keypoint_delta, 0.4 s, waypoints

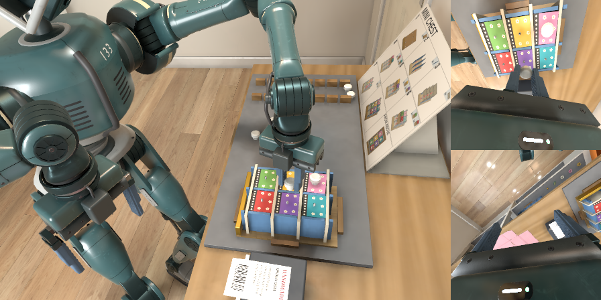R -236 448 312, 0 100 0, 60 0 80, 110. L 69 554 485, 0 100 -1, 84 0 -54, 23. Base. Camera 706, -8 68 73, 99 11 0

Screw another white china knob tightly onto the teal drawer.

R500500500 L547510488498499518505500479 B500500500
